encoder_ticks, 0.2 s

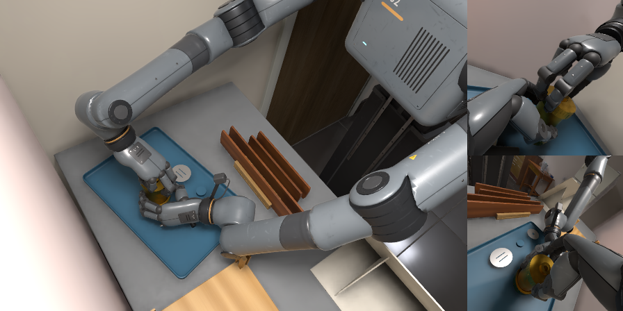R joints 58 19 -37 44 83 -93 -97, 616 -103 102, 0 -1 -100, -51 86 -1, 59, tips 16 9 124, 27 85 125, 6 84 124, -13 40 64. L joints 67 18 -123 51 -65 -36 -109, 615 -101 50, 17 -91 -37, -98 -19 1, 48, tips 16 -13 124, 26 -78 124, 6 -79 125, -14 -43 57. Torso joints 746. Base. Camera 723 313 832, -35 -45 -82, -87 47 12
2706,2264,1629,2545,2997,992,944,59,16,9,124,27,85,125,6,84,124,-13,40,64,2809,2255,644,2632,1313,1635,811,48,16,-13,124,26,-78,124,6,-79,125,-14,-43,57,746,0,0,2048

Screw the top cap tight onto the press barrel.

2587,2327,1671,2756,2954,1101,1204,43,18,31,121,26,74,124,6,74,123,-13,40,61,2808,2253,645,2630,1312,1637,814,34,23,-55,112,25,-57,119,6,-57,118,-13,-43,57,746,0,0,2048
